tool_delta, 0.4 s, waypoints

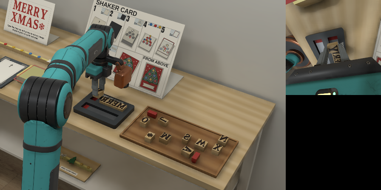R -124 1063 1460, -4 100 -7, 51 8 86, 33. Camera 1923, 2 59 80, 100 -4 0

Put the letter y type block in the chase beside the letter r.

R499500505500500500491
